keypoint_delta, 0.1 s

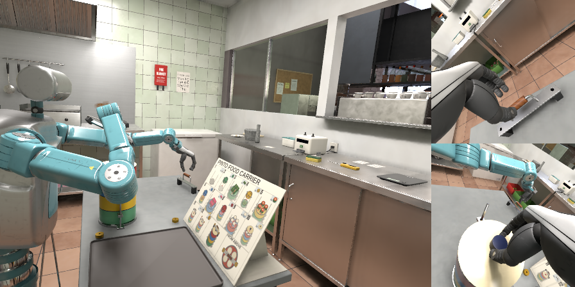R -370 247 977, -23 97 10, 40 0 92, 16, tips 16 24 124, 15 66 125, 7 45 62. L -133 381 1387, 4 100 3, -81 5 -59, 34, tips 15 -22 124, 21 -71 125, 4 -71 125. Base. Camera 1279, 1 16 99, 100 -6 0

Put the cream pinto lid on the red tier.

R500501501498499494502500502t500500500i501501500m500500500 L500500500496500497503500503t500500500i500500500m500500500 B500500500
